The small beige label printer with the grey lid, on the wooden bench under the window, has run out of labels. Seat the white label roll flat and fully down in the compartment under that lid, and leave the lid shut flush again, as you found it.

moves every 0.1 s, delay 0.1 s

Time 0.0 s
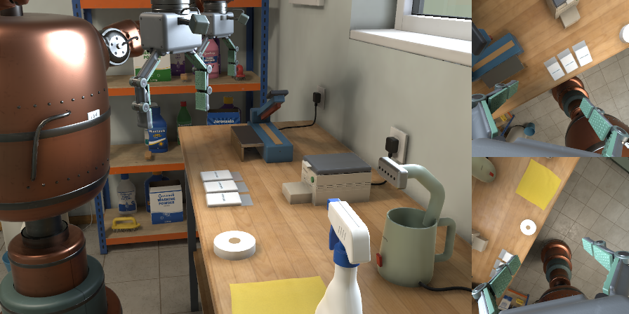C520 R475553452500600500443500418138e395501420 L487558580500600500443500418138e468514662

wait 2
Le504507499
Le508515498
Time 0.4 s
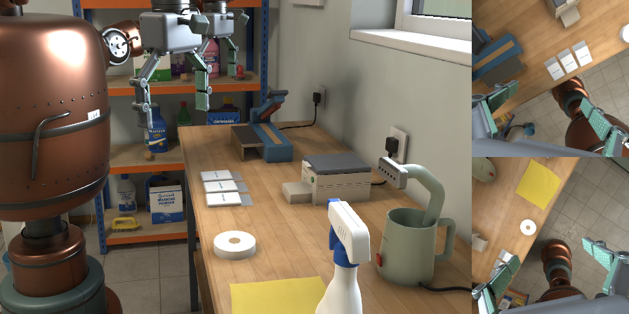C520 R475553452500600500443500418138e395501420 L487558580500600500443500418138e468514662

R500500500500500500460 L500500500500500500460e510517496
R504504507499498498460 L505503495500498500460e507504495
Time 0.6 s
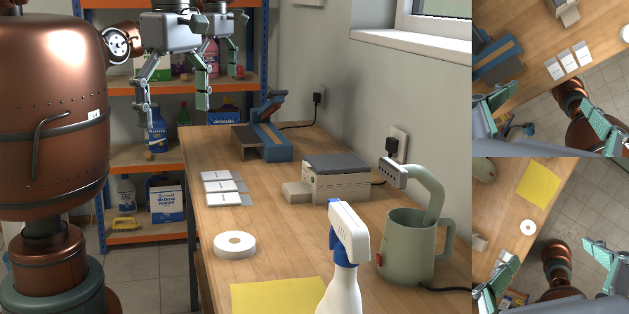C520 R475553452500600500443500418138e395501420 L488558580500600500443500418137e469516662

R509509517499496494460 L512507489500495499460e504489493
R516516529498494491460 L522512482500491499460e515498486
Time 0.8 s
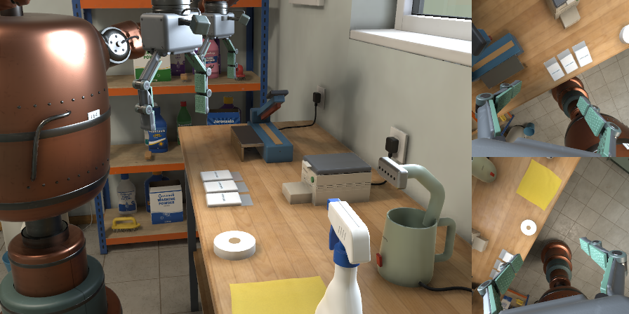C520 R476554453501600500444500417126e395501420 L488559580500600500444500417124e470518661

R521521537498492488460 L529516477500488498460e527515478
R526525543497491486460 L535519471499486498460e534525472
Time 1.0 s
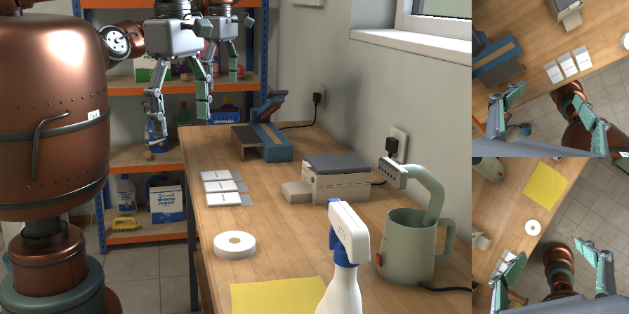C520 R477556456505600499446502416113e396502420 L491560578500600500447500415110e471516659

R529529549497489485460 L540523468499485497460e534526468
R530530553496489483460 L543524465499483497466e531518466
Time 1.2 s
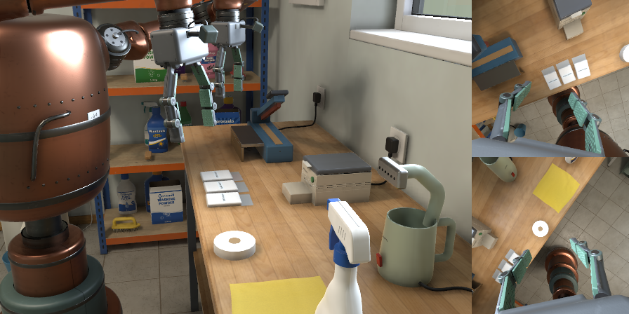C520 R482560463513599498450504413095e398503422 L497564573501600500454500411092e477521655

R531531556496488482460 L544525463499482497500e530519464
R532531557496488481460 L546526462499482497500e529519462
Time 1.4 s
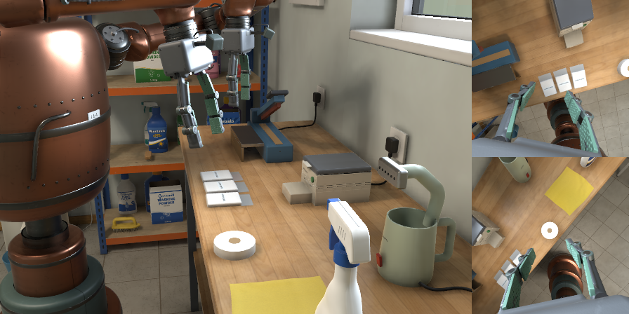C520 R487565472522598497456506410077e402505424 L504568568502600500462501407074e483525649

R533531557497487481460 L547527463499482497500
R533532557497487482460 L547527463499481496500
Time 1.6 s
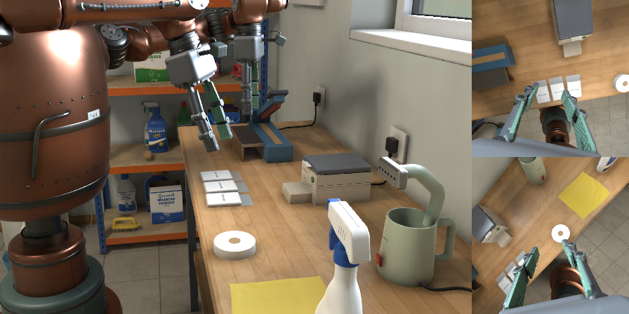C520 R493571484535594496465509407054e406507427 L513573560504600500475501403058e488528643

R533531557497487482460 L547526463499481496500
R533531557496488482460 L546526463499481496500
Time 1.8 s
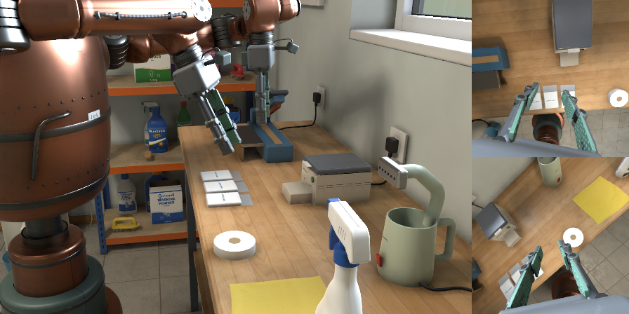C520 R499577493544590497473510404036e410509430 L521577554505600500485501401058e493532636

R533532557496488481500 L546528463499481496500
R532532557496488481500 L544529465499482496500
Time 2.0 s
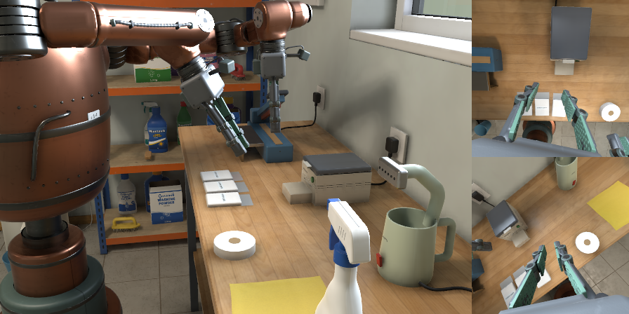C520 R504582503553585498481510402018e415512435 L529582548506600501496501400058e496535629

R532532557496487481500 L537531471499484496500
R533532555496487481500 L528530478499487497500
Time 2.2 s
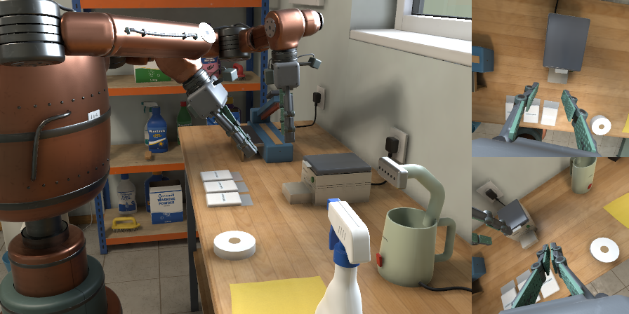C520 R509586510560580500487510401004e419515441 L535585543508600502504501400058e499538621

R536535552496487481500 L517524487499491497500
R539538546496487480500 L509516494499494498500
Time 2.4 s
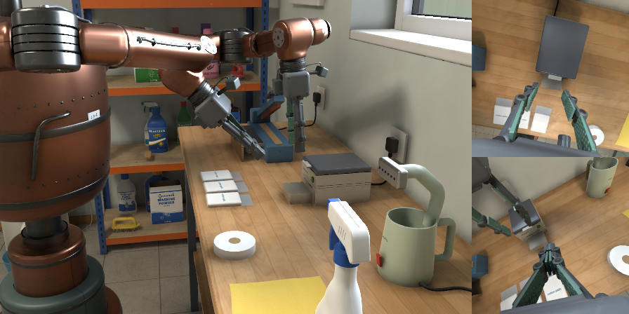C520 R515593522570572504497508400000e424519447 L541592538509600502514501401058e501541616

R543541537496488481500 L503509498
R542540527496488482500
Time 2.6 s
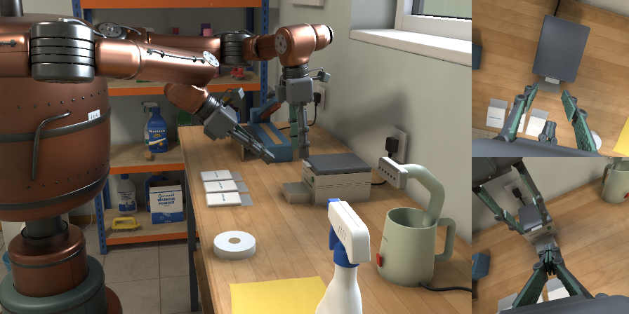C520 R522599530576564508506506400000e427525453 L542594537510599502517501401058e501542614

R536534517497490485500
R527526508498493489500
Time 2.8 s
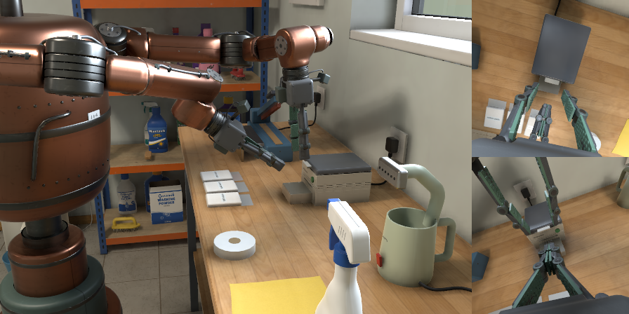C520 R529606534582556512513503401000e430532459 L543595537510599502518500402058e501543614

R515515503499496493500
hold
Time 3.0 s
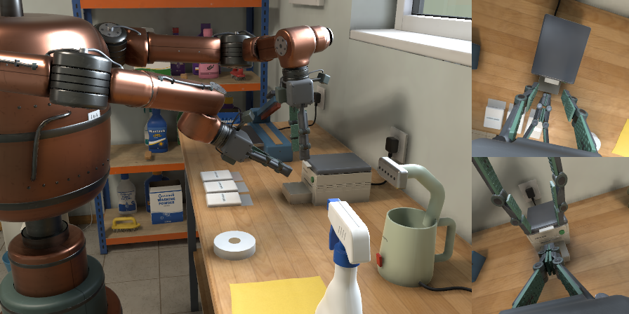C520 R533610536584552515517501401000e431538462 L543595537510599502518500402058e501543614

hold
hold
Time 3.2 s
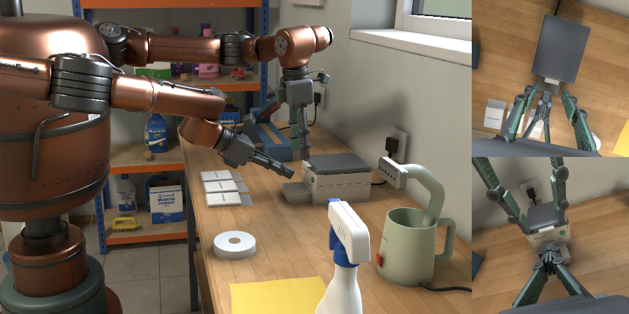C520 R534611536585550515518500402000e431540462 L543595537510599502518500402058e501543614

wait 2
R500499499
hold
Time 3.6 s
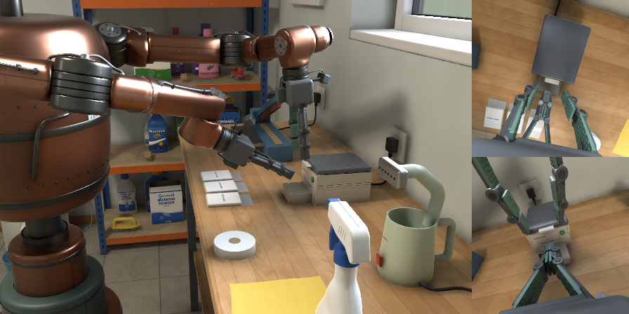C520 R534611536585550515518500402000e431540462 L543595537510599502518500402058e501543614

R501499498
R500499499
R500499499
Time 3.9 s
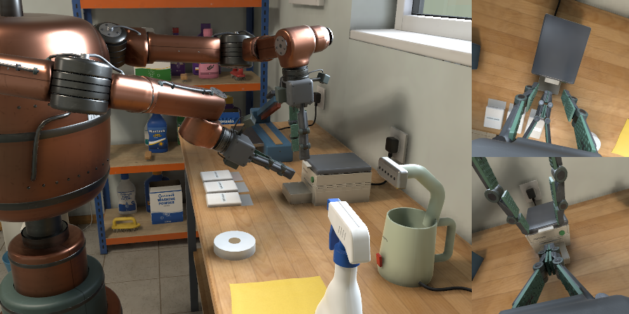C520 R535611536585550515518500402000e431540462 L543595537510599502518500402058e501543614

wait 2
R503506500 L502506500
R506512501 L505513500
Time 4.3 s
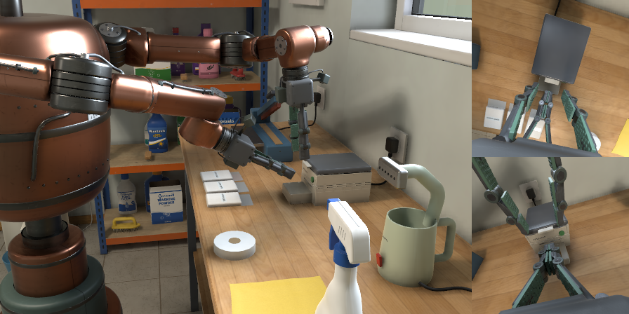C520 R535611536585550515518500402000e431540462 L543595537510599502518500402058e501543614

R507518501 L506518501500501500500
R507518501500501500500 L506519501
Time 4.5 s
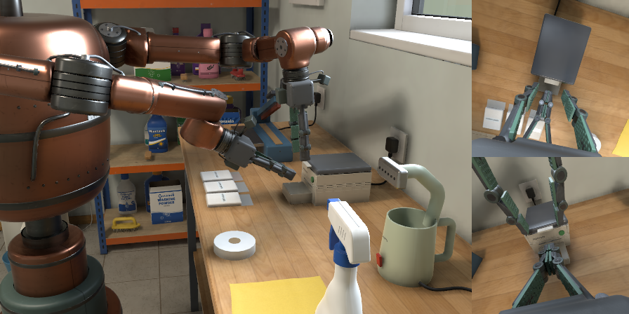C520 R535613536585550515518500402000e431541463 L543596537510599502518500402058e501544614

R504516501 L503517500
R501513501 L501514500500500500470
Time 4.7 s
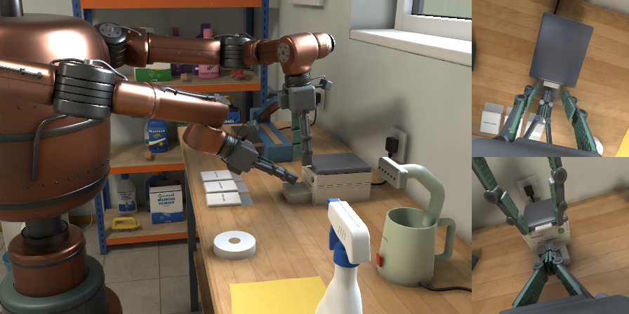C520 R537615536585550515517500402000e431544465 L544599537510599502517500402058e501545614

R500510499 L500509500
R499510500
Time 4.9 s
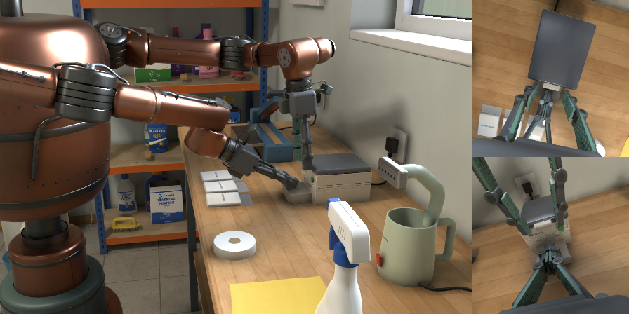C520 R537618536585550515517500401000e431545466 L545602538510599502517500401058e501546614

R500511500 L500502500
hold
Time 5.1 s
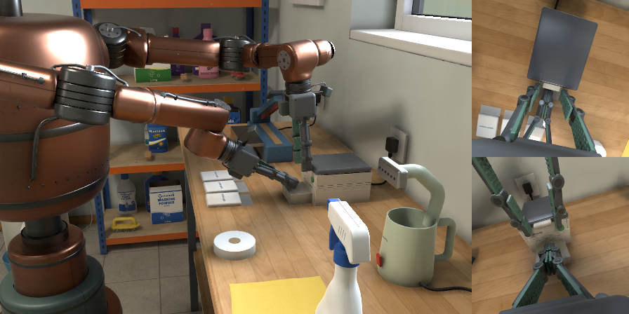C520 R537618536586549515517500401000e431546466 L545603538510599502517500401046e501546614

hold
hold
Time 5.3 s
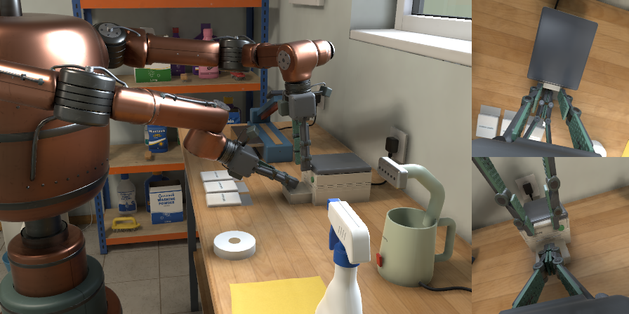C520 R537618536586548515517500401000e431547466 L545603538511599502517500401039e501546614

hold
hold
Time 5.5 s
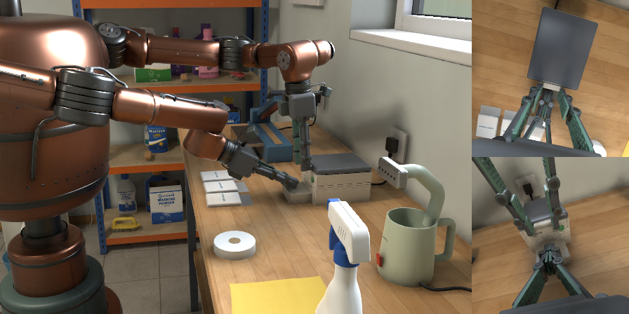C520 R537618536586548515517500401000e431547466 L545603538511599502517500401039e501547614

hold
Le501488501
Le501479503
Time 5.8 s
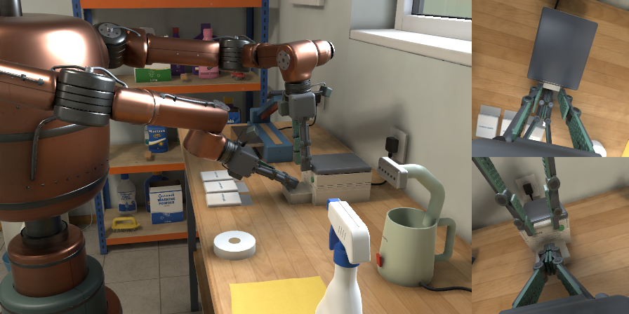C520 R537618536586548515517500401000e431547466 L545603538511599502517500401039e501547614

Le502472501
Le501471502
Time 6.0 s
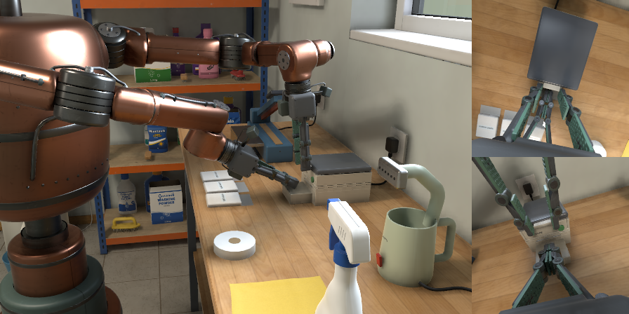C520 R537618536586548515517500401000e431547466 L545603538511599502517500401039e501544615

Le501471500
Le501473498
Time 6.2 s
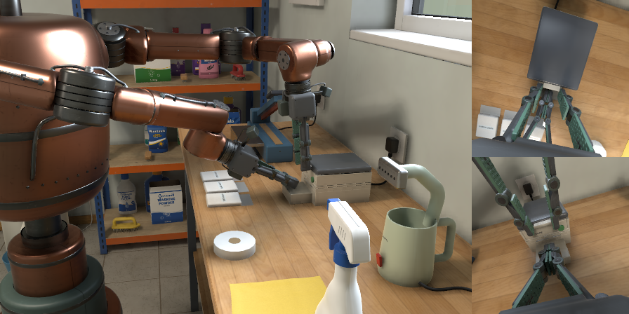C520 R537618536586548515517500401000e431547466 L545603538511599502517500401039e501539615

Le500472498
L501500500e500474497
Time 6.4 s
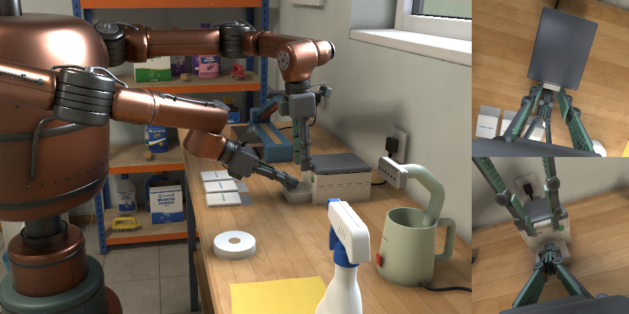C520 R537618536586548515517500401000e431547466 L545603538511599502517500401039e501534615

L501497500e500481497
L501492500
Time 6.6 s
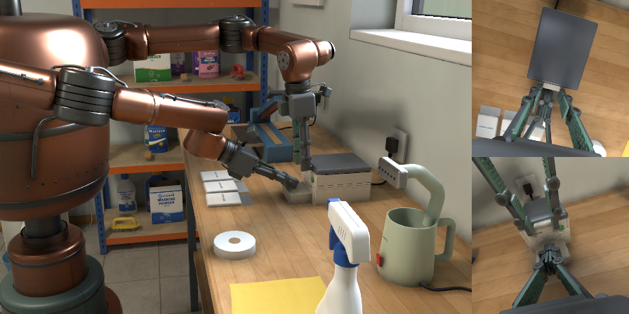C520 R537618536586548515517500401000e431547466 L545603538511599502517500401039e501530615

L503483500
L504473500
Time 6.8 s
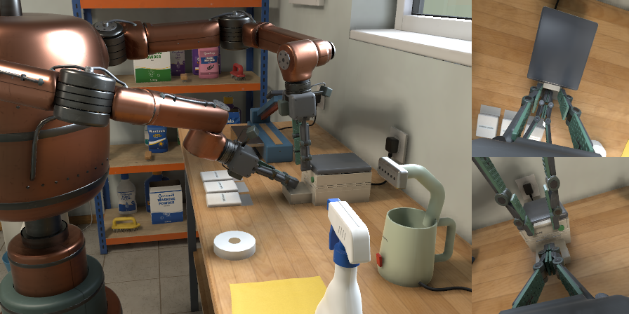C520 R537618536586548515517500401000e431547466 L545603538510599502517500401039e501528614

L508461501
L513459502
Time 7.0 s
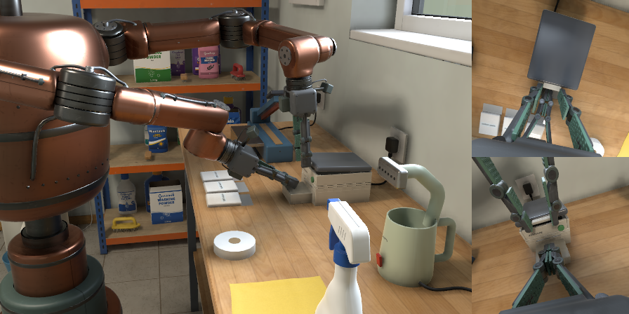C520 R537618536586548515517500401000e431546466 L545599538510600502517500401039e501526614

L521453503
L530449504
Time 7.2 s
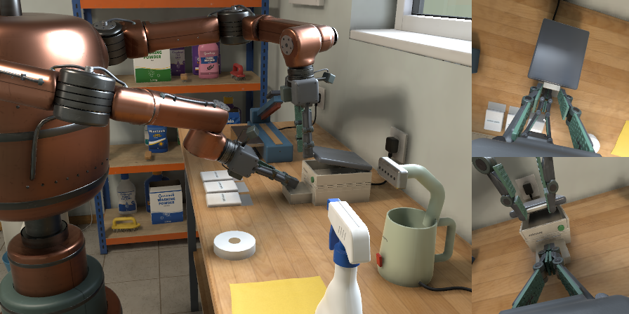C520 R537618536586548515517500401000e431547466 L546593538510600502517500401039e501524614

L539450506
L547453507
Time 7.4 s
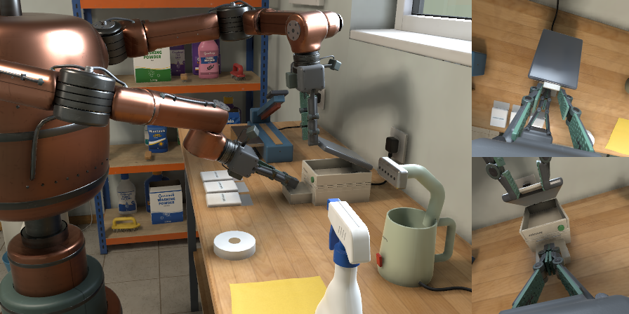C520 R537618536586548515517500401000e431547466 L550584539509600502517500401039e501521612

L555460508
L560467509
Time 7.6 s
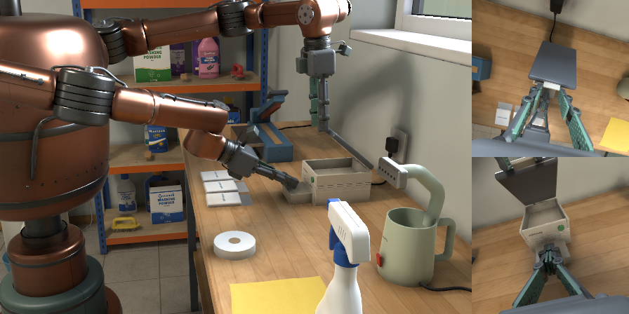C520 R537618536586548515517500401000e431547466 L555578539509600502517500401039e501518609

L562477509
L559486508
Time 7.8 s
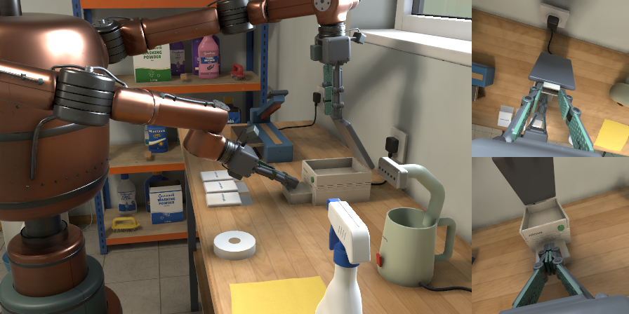C520 R537618536586548515517500401000e431547466 L566569541509600502517500401039e502516603

L552494507
L544499505
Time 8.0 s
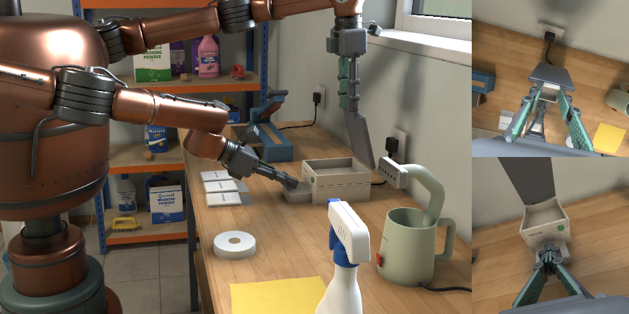C520 R537618536586548515517500401000e431547466 L575565543508600501517500401039e503515594

L536500504
L526503503
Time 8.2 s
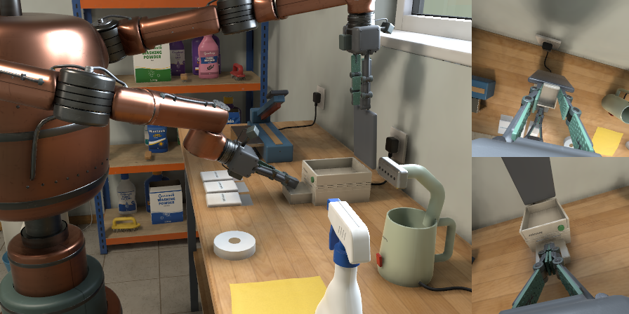C520 R537618536586548515517500401000e431547466 L583564544509600501517500401039e503515585

hold
L508503501
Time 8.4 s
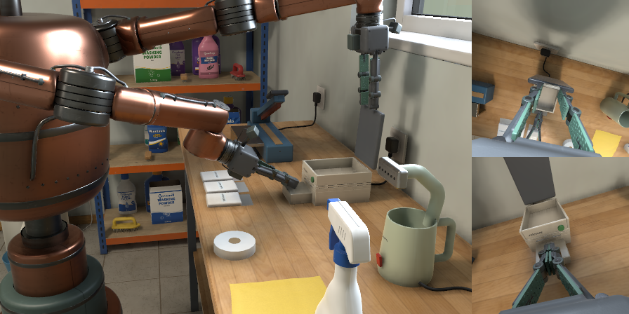C520 R537618536586548514517500401000e431547466 L587565545509600501517499401039e501515573

hold
hold
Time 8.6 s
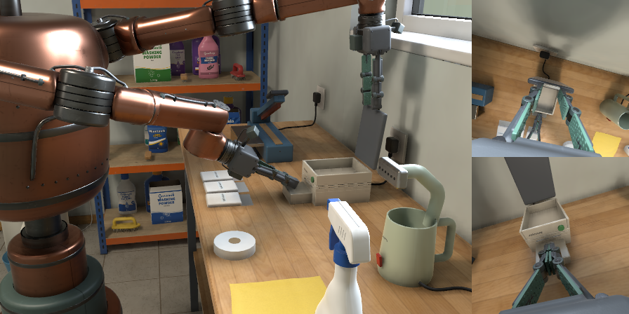C520 R537618536586548515517500401000e431547466 L588565545510599501517499401039e500515568

hold
L502502500
